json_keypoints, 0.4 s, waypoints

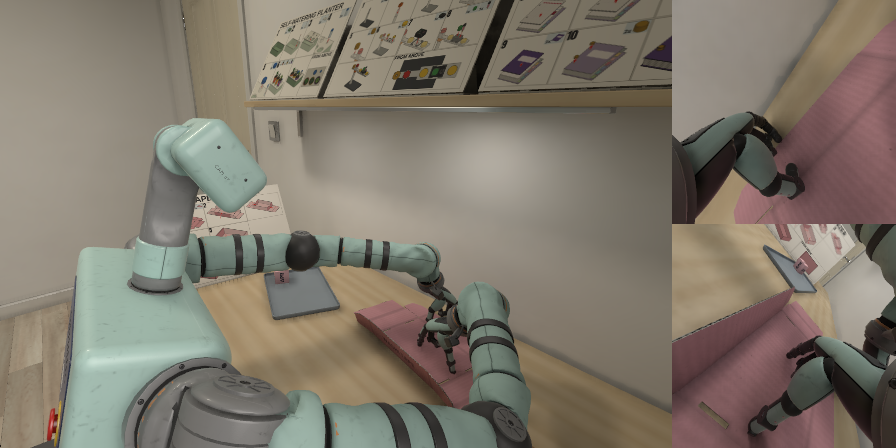R 621 -60 769, 0 0 -100, 7 100 0, 63, tips 13 -12 103, 13 90 103, 5 36 63. L 730 21 763, -18 3 -98, -97 14 18, 21, tips 13 -18 91, 13 -66 92, 5 -36 63. Base. Camera 74 -505 1314, 51 79 -32, 84 -55 -2
{"right": {"points": [620.7, -60.2, 889.0, 617.7, -101.3, 769.0, 623.8, -19.0, 769.0], "thumb": [13.2, -11.9, 102.7], "index": [13.4, 90.3, 103.2], "middle": [5.4, 36.2, 62.8]}, "left": {"points": [751.4, 17.5, 881.2, 710.0, 23.7, 766.9, 749.8, 17.8, 759.5], "thumb": [13.4, -17.7, 90.7], "index": [13.5, -66.0, 91.8], "middle": [4.9, -36.4, 62.8]}, "base": [0.0, 0.0, 0.000]}

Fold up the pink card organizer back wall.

{"right": {"points": [622.2, -59.4, 872.3, 619.0, -95.5, 753.1, 624.1, -28.5, 751.6], "thumb": [12.2, -6.0, 104.5], "index": [12.3, 84.7, 105.4], "middle": [5.5, 36.2, 62.7]}, "left": {"points": [750.6, 18.8, 884.8, 714.9, 23.9, 769.5, 741.3, 20.0, 764.4], "thumb": [13.5, -17.7, 90.7], "index": [13.7, -57.8, 91.2], "middle": [4.9, -36.4, 63.1]}, "base": [-0.1, 0.0, 0.000]}
